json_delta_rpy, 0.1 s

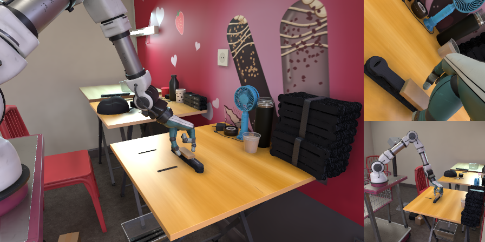R 809 99 41, 2 -32 -95, 100 -1 3, 28, tips 14 17 124, 15 77 125, 7 43 68, -10 41 61. Camera 424 -590 399, 45 84 -30, 88 -48 -1

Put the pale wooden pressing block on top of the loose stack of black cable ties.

{"arm": {"grip": 0.30, "middle": {"middle_x": 0.0, "middle_y": 0.5, "middle_z": 0.9}}}
